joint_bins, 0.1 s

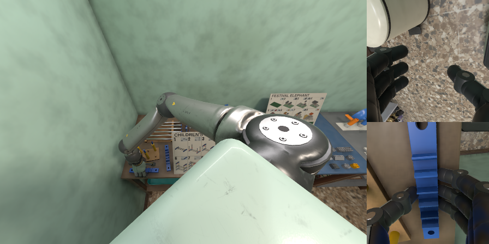R joints 72 5 -124 74 -50 -7 23, 463 -22 800, 0 2 -100, -76 65 2, 22, tips 0 -20 145, 23 19 146, 0 19 147, -23 19 146. L joints -7 12 -123 25 -12 -21 -108, -193 316 524, -32 25 -91, 50 -77 -39, 50, tips 0 34 145, 23 -33 147, 0 -33 147, -23 -33 147. Torso joints 896. Base. Head -41 52. Camera 109 -49 1616, 47 -41 -78, -66 -75 0

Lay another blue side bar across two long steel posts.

131 130 130 132 126 127 130 11 128 130 127 128 127 127 128 127 127 128 127 128 128 128 128 128 128 128 128 101 128 128 128 128 128 128 128 128 128 128 128 128 128 128 128 128 128 128
